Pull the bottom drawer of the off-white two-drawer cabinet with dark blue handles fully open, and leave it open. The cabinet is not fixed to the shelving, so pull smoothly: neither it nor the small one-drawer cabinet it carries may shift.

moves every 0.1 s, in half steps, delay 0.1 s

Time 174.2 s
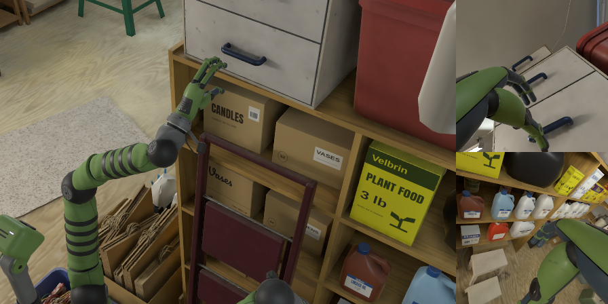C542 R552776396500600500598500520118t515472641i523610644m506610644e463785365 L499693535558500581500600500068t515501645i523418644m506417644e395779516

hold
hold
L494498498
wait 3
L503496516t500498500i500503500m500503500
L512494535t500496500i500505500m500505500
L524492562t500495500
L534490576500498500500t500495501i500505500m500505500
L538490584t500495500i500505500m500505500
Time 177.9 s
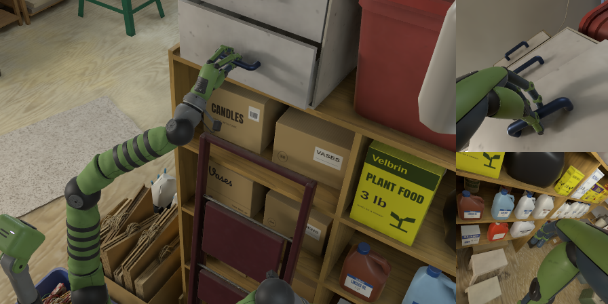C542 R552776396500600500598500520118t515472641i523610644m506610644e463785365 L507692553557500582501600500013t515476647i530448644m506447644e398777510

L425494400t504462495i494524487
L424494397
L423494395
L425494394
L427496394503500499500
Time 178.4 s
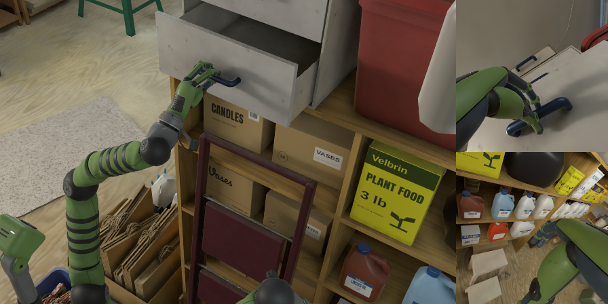C542 R552776396500600500598500520118t515472641i523610644m506610644e463785365 L492692533558500582501600500013t514475647i527448644m506447644e394781521

L427496394
L430498397
L433498402
L442498414
L451498425
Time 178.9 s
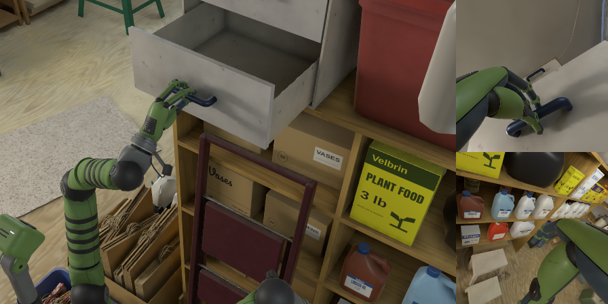C542 R552776396500600500598500520118t515472641i523610644m506610644e463785365 L477692512557498582502600501013t514475647i527448644m506447644e393780519

L462498441
L469498452
L478498463
L482498471
L488498477
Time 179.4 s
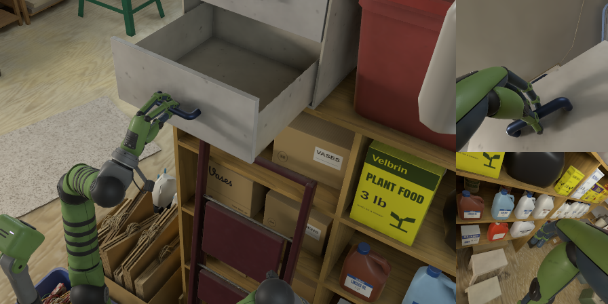C542 R552776396500600500598500520118t515472641i523610644m506610644e463785365 L469692500557499582502600501013t514475647i527448644m506447644e392779515

L490498480
L493498483
L492498485
L493498483
hold
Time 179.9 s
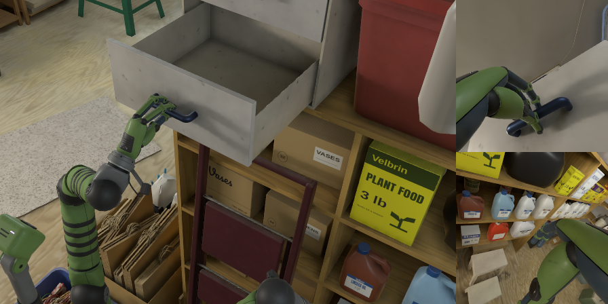C542 R553776396500600500598500520118t515472641i523610644m506610644e463785365 L467692498557499582502600500012t514475647i527448645m506446644e392778514

hold
L494498485t501481499i495512495m500507497
L495498488t500501500i500501500m500501500
Li500499500m500499500
L494498485t500501500i500499499m500499499
L487498475t500501500i500499499m500498499
L480500466t500502500i500499499m500498499
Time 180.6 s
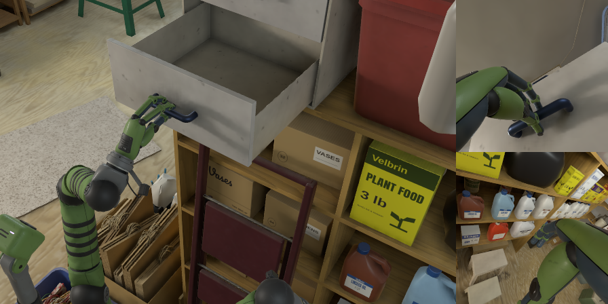C542 R552776396500600500598500520118t515472641i523610644m506610644e463785365 L466691497557498582502600501018t514477647i528444646m506444645e392778514

L466502449t500509500i499491499m500490499
L455502437t500515499i498484499m500486499
L446500426t500519498i499482499m500483499
L445500423t501519497i498482500m500484500
L452500434t501519496i497483500m500483500
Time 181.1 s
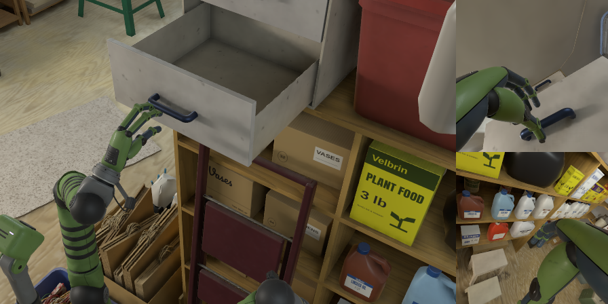C542 R553776396500600500598500520118t515472641i523610644m506610644e464785365 L459692485558498582501600501046t514491647i526430644m506430644e391777508

L464500450t501515497i497485500m500486500
L478500472t500508499
Lt500502500m500496500
Lt500498500i500499500
L496498501
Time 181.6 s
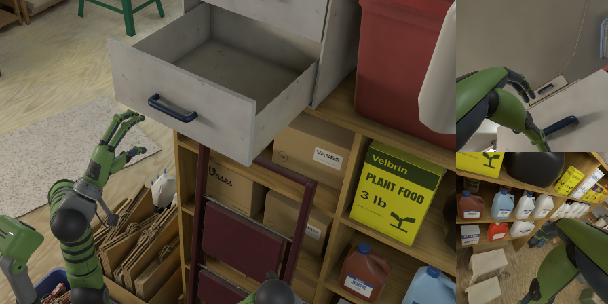C542 R552776396500600500598500520118t515472641i523610644m506610644e464785366 L453692475558499582501600501084t515510643i523410644m506411644e390775502

hold
hold
hold
hold
hold
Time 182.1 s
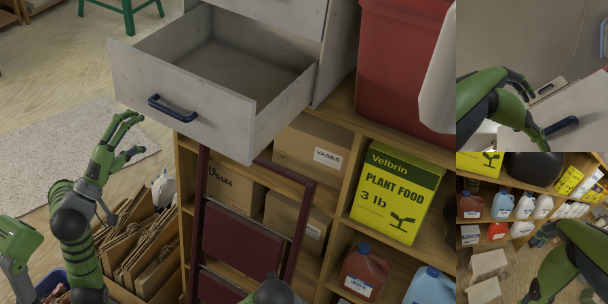C542 R552776396500600500598500520118t515472641i523610644m506610644e464785366 L453692475558499582501600501082t516508643i523410644m506411644e390775501

hold
hold
hold
hold
hold
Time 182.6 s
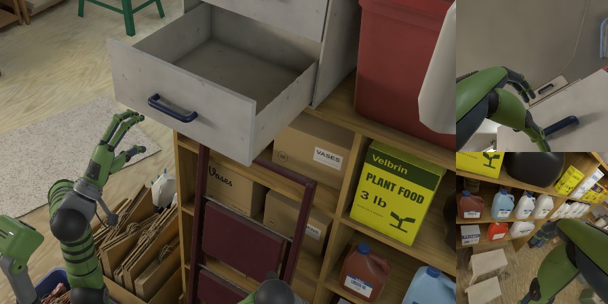C542 R552776396500600500598500520118t515472641i523610644m506610644e464785366 L453692475557499582501600501082t516508643i523410644m506411644e390775501

done
